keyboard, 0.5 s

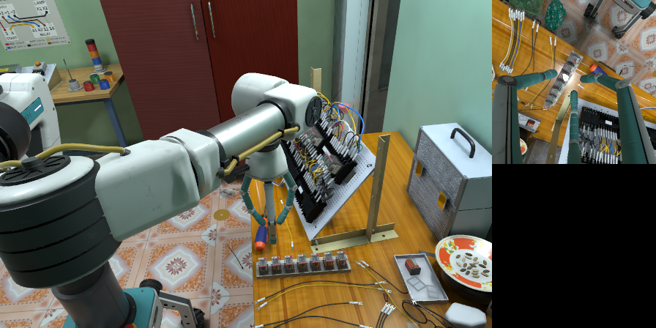R -1 530 527, 0 100 0, -2 0 100, 42, tips 0 -43 200, 17 10 199, -17 10 199. Base. Camera 672, -6 57 82, 99 11 0

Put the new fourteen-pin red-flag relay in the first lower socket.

> d1 f25 x1
